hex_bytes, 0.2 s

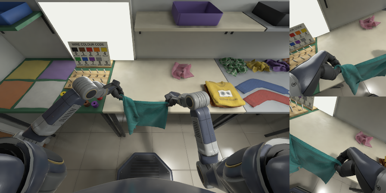R 138 551 325, -26 96 -8, 0 8 100, 0, tips 17 47 121, 21 59 126, 4 55 124, -13 53 122, -28 54 109. L -134 501 349, 34 94 -8, 1 -9 -100, 0, tips 15 -48 121, 21 -61 126, 4 -59 124, -12 -54 122, -28 -57 109. Base. Head 0 55. Camera 1402, 0 82 58, 100 0 0

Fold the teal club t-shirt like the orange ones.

7F481A809809804802FFF8008008008008008008008008008008008008008008008067E580C7F77FC7FCFFF800800800800800800800800800800800800800800800A3B750803800800
